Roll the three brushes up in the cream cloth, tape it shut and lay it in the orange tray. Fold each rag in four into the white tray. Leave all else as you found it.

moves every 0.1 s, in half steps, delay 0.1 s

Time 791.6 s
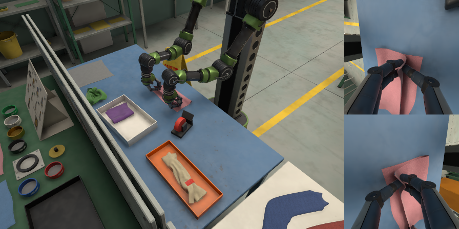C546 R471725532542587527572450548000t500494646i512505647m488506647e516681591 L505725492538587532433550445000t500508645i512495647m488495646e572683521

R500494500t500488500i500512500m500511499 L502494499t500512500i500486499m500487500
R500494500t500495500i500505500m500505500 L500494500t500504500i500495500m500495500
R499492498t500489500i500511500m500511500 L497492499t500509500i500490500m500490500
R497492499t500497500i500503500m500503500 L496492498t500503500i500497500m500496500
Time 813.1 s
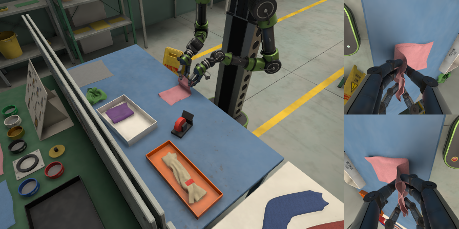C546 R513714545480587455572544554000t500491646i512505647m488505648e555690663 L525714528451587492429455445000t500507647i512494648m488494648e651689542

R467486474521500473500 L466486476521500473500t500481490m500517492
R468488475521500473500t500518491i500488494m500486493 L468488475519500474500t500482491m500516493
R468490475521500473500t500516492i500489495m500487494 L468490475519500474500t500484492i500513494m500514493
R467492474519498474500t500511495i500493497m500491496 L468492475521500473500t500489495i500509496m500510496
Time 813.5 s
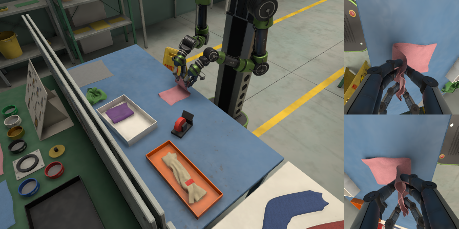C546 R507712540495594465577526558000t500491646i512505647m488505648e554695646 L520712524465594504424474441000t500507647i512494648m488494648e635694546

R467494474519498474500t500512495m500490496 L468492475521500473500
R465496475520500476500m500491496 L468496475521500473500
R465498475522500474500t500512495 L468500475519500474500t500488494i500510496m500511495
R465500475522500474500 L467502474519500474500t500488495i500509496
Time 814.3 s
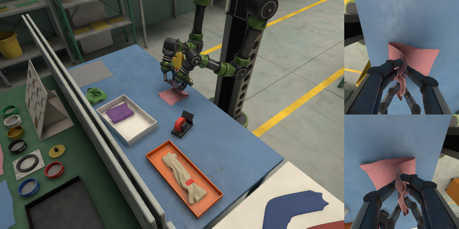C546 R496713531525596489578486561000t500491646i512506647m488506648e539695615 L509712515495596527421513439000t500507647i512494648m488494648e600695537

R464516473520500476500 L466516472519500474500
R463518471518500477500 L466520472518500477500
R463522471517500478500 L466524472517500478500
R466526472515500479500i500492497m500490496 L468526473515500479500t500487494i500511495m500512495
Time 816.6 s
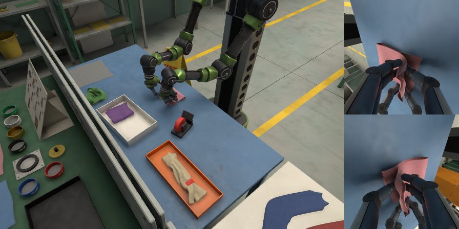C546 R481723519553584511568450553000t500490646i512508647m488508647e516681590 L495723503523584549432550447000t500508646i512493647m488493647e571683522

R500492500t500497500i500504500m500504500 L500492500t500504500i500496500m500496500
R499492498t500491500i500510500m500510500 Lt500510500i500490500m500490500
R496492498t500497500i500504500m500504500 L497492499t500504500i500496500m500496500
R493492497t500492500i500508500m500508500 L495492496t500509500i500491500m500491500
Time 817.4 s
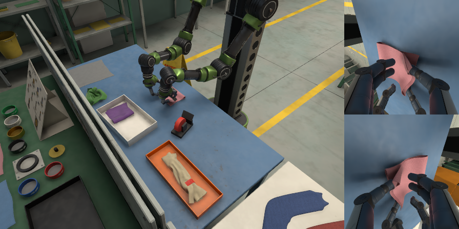C546 R479721518553584511568450553030t500476646i512523647m488523647e515679588 L493721501523584549432550447030t500524645i512477646m488477647e569682521

R472472485 L480474475
R474464488 L482464476500500500500
R479460492 L488460481
R488470496 L494468487
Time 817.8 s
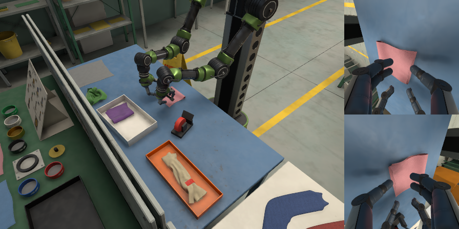C546 R474716515554584511568449553035t500473646i512526647m488526647e511675585 L489716497524584549432550447036t500527645i512474646m488474647e565678518

R494482499
hold
hold
hold
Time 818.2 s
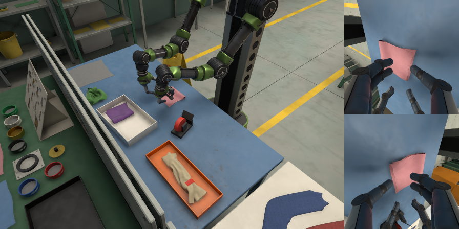C546 R472713515553584511568450553035t500473646i512526647m488526647e509674583 L489713496523584549432550447036t500527645i512474646m488474647e563677516

hold
hold
L501498502
R504498502
hold
hold
R501498502
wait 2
R502498503499502503500 L508496502497500502500
R503496505499506506500 L514494503493500504500t500501500i500499500
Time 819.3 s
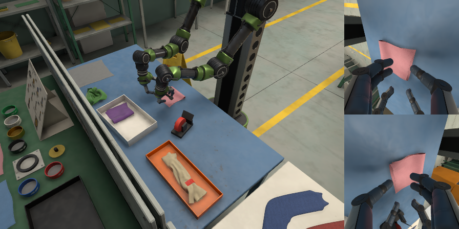C546 R473713515553584511568450553035t500473646i512526647m488526647e509674584 L489713496524584549432550447036t500527645i512474646m488474647e563677516

R506492510499512510500 L527492505488500507500
R509490514497518514500t500499500i500501500m500501500 L539488506482500513500t500502500i500498500m500499500
R511488517497524518500 L552486507477500517500i500499500
R513486518498528523500 L560484509473500522500t500502500i500498500m500498500
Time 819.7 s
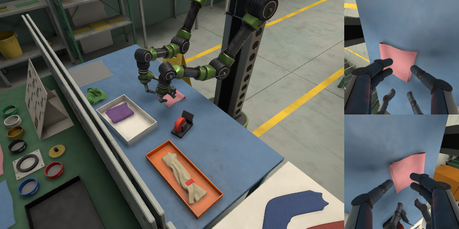C546 R473712516550586507574454549036t500473646i512526647m488526647e512676586 L492712496520588544430544444037t500528645i512473646m488474647e568680519

R513486518499530524500 L564484512472500520500
R513488518499530524500 L567484512471500521500t500502500i500498500m500498500
R513492518501530523500 L565486516471500521500t500501500
R516496514502530522500 L565490520472500523500t500502500i500498500m500498500
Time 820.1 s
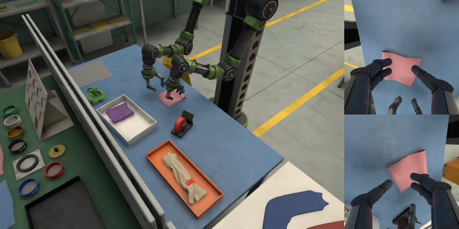C546 R474710518538593498587465536037t500472646i512527647m488527647e518682591 L502710497508595529426525438041t500530645i512471646m488472647e581689526

R519500512504530521500 L562494527470500524500t500501500
R520502509506530520500t500499500i500501500m500501500 L564498533470500524500t500502500i500498500m500498500
R521506508507530519500 L561500537469500522500
R523508507507530519500 L562502541469498522500t500502500i500498500m500498500
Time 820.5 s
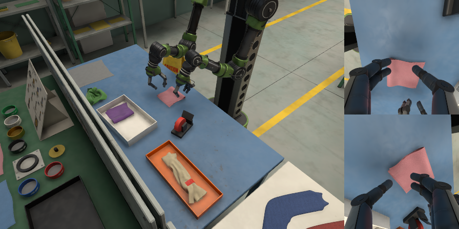C546 R477710520527596494594475521037t500472646i512527647m488527647e524685594 L511709500496599513424506436044t500531645i512470646m488470647e599695536

R523510507507530519500 L562504541470498524500
R524510504509530518500 L562506541470498524500t500502500i500498500m500498500
R524510504509530518500 L560506543470498524500m500498500
R524510504509530518500 L558506544470498524500t500502500i500498500m500498500
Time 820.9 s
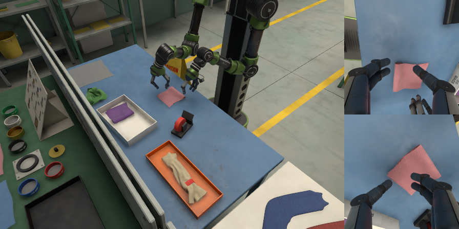C546 R480712521514599494599486503039t500471646i512527647m488527647e529687595 L521709506483598495425484436047t500533645i512468646m488469647e621696544

R524512504508530516500 L558508546471500525500m500498500
R523512502507528515500 L558512546471500525500t500502500i500498500m500498500
R522514501506528513500 L555516550472502527500m500498500
R520514502505526511500 L552518552472502527500t500502500i500498500m500498500
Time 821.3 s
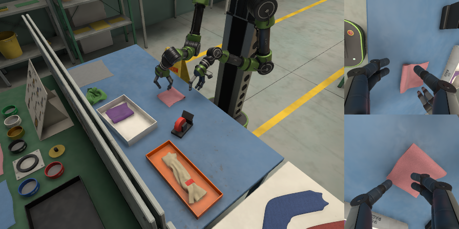C546 R484714522503600498598497483039t500471646i512527647m488527647e532687594 L532711514468591475431460441051t500535645i512466646m488467647e645691545

R522516501504526507500 L547522556473504529500m500498500
R520516502503524505500 L544526555474504530500t500502500i500497500m500497500
R519518500502524503500 L540528555476504529500t500502500i500498500m500498500
R519518500502522503500 L536528557477504531500t500503500i500497500m500498500
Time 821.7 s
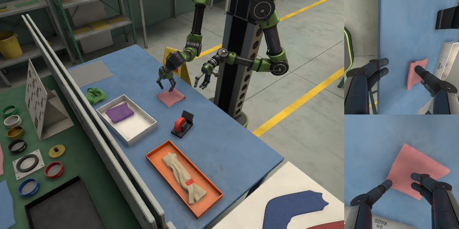C546 R487716522497600500595503469039t500471646i512527647m488527647e534687593 L539714522456582463437442448055t500536645i512465646m488465647e660684529

R517518501501522502500 L532532558479504530500t500502500
R514518500500520500500 L526536557479504527500
R513518501498516497500 L518542555480504524500m500499500
R510518501498514497500 L510546553483502522500
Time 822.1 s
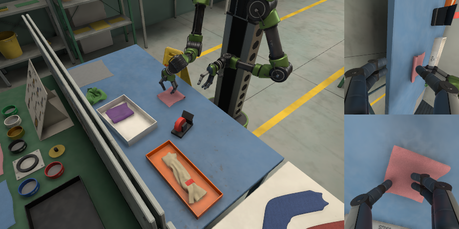C546 R490720521496600502590505457039t500471646i512527647m488527647e535687592 L545719531441567454447426459059t500539645i512462646m488463647e652682510

R508516502497510495500 L502548548487500517500
R506514501497508495500 L499546543490500514500
R503510501 L497536533494500509500
R501506502498504497500 L498524523496500505500
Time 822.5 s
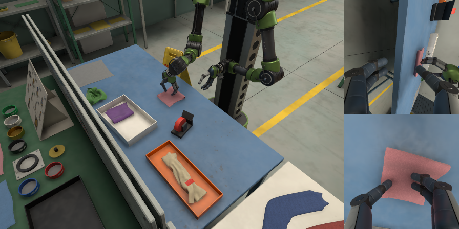C546 R492723521498600501586502450039t500471646i512527647m488527647e535687592 L546727540432553449458415468060t500539645i512462646m488462646e639686508

R501502502 L498512511
L499506506
R501500502
hold
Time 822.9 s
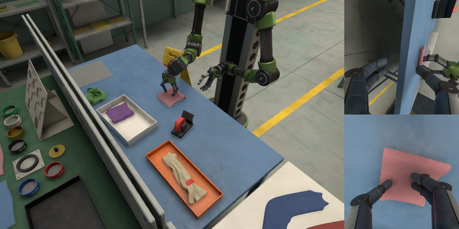C546 R492724521500600500585500448039t500471646i512527647m488527647e535687592 L546730543431550448460414470060t500539645i512462646m488462646e636688510

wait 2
R501502502 L501498502498500501500
R501508502
R501516502
R499520503
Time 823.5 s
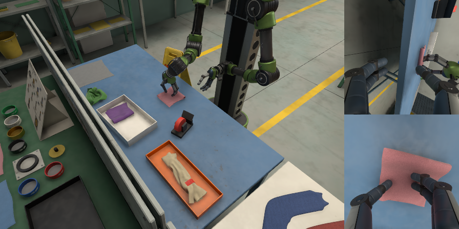C546 R492725521500600500585500448039t500471646i512527647m488527647e535687592 L546730543431550448460413470060t500539645i512462646m488462646e636688510

R499518503
R499512503
R501508502 L499500503
hold
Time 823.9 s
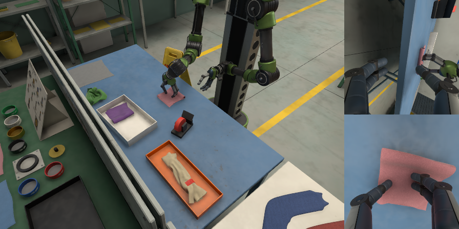C546 R492727521500600500585500448039t500471646i512527646m488527647e535687592 L546730543431550448460413470060t500539645i512462646m488462646e636688510

R499506503
R499504503m500501500 L501500502
R500504504500496500500i500501500
R500504504500488500500
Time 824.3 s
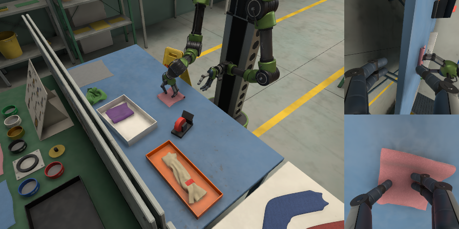C546 R492728521500600500585500448039t500471645i512527646m488527646e535687592 L546731543431550448460413470060t500539645i512462646m488462646e636688510

R502504503501482502500i500501501
R502504503501476502500
R502502503500474500500
R500504504500470500500m500501501
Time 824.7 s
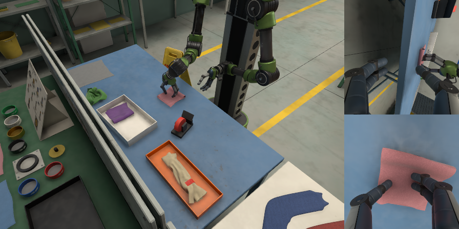C546 R492727521500600500590500457039t500471645i512528646m488527646e535688593 L546731543431550448460413470060t500539645i512462646m488462646e636688510

R499504503500468500500
R502504503500466500500m500501501
R503504505500464500500
R507504507500462500500
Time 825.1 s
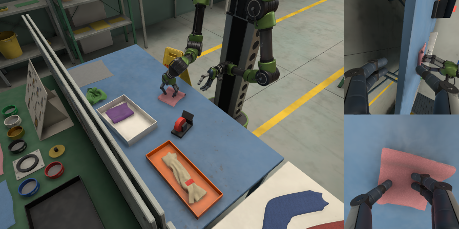C546 R492727521500600500597500475039t500471645i512528647m488527647e536689596 L546731543431550448460413470060t500539645i512462646m488462646e636688510

R511504510501458502500t500499500
R517504513501458502500m500502500
R522504517501456502500
R526504519500456500500
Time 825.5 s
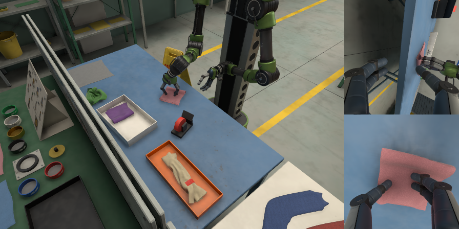C546 R494727522500600500600500498039t500471645i512527647m488527647e538691601 L546731543431550448460413470060t500539645i512462646m488462646e636688510

R532504520500456500500
R536504522500456500500i500502500
R538504526500456500500m500502501
R540504526500456500500t500501500
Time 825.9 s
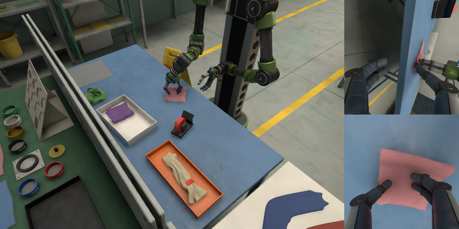C546 R499727525500600500597500523040t500470645i512527646m488527646e541693608 L546731543431550448460413470060t500539645i512462646m488462646e636688510

R541504528500456500500
R544504529498456501500i500502501
R543504530498456501500m500503501
R541504528500458500500
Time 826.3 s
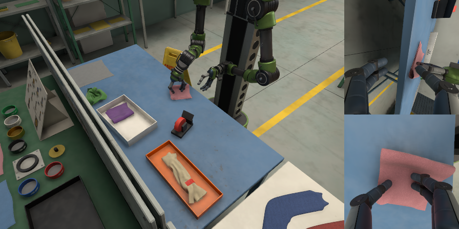C546 R505727529500600500588500547039t500471645i512527646m488527646e544695616 L546731543431550448460413470060t500539645i512462646m488462646e636688510

R540504526500460500500i500503501
R539504525500460500500
R537506524500462500500
R536506522500464500500
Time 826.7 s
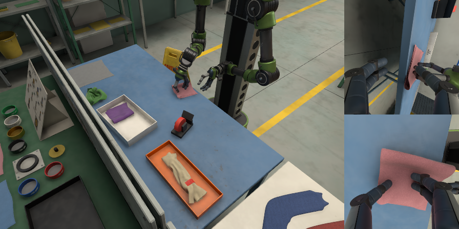C546 R512727533500600500574500567039t500471645i512528647m488527647e547696624 L546731543431550448460413470060t500539645i512462646m488462646e636688510

R530504521500468500500
R526504519500470500500m500503501
R521504515500472500500
R516504511500474500500
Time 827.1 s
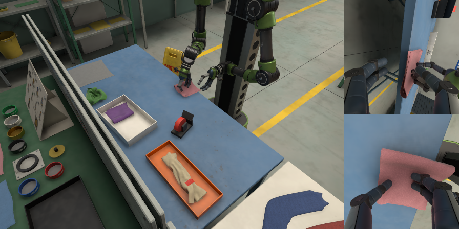C546 R517727536500600500561500580039t500471645i512528647m488528647e548696630 L546731543431550448460413470060t500539645i512462646m488462646e636688510

R510504508500480500500
hold
hold
Rm500503500
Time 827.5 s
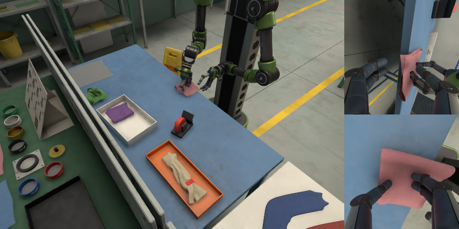C546 R518727537500600500552500585039t500471645i512528647m488528647e549696632 L546731543431550448460413470060t500539645i512462646m488462646e636688510

hold
hold
R499500506m500503501 L498500501
R497494507498502501500 L497500502
R492480510497506502500 L495502503
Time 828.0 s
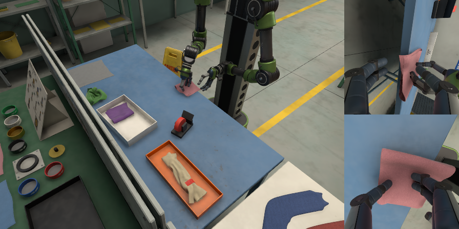C546 R518727537500600500552500586040t500471645i512528647m488529646e549696632 L546731543431550448460413470060t500539645i512462646m488462646e636688510

R487468513497508502500 L493502504
R480456520495514503500i500499500m500499500 L492504505
R472452527492518505500m500498499 L488504507
R465452531491522508500i500498499m500497499 L488504507
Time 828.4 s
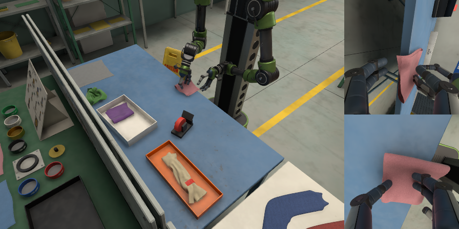C546 R516724539499600499555502584042t500471645i512530647m488531647e549696633 L545731543431550448460413470060t500539645i512462646m488462646e636688511

R461454536491524508500 L486502509
R456458539489526509500 L487502506
R453462542490528511500 L485502507
R452466544490526511500 L487502506
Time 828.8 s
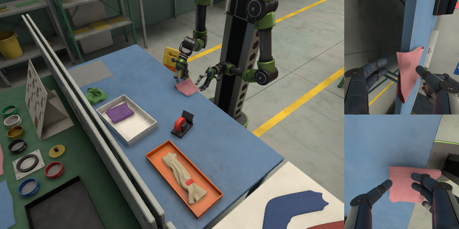C546 R510716544495600494565508576039t500471645i512528646m488528646e550696636 L543732544431550448460413470060t500539645i512462646m488462646e636689514

R452470544491526513500 L485502507
R452474547490526514500 L487502506
R452476547490526514500 L487502506
R455480545491522513500 L489502505
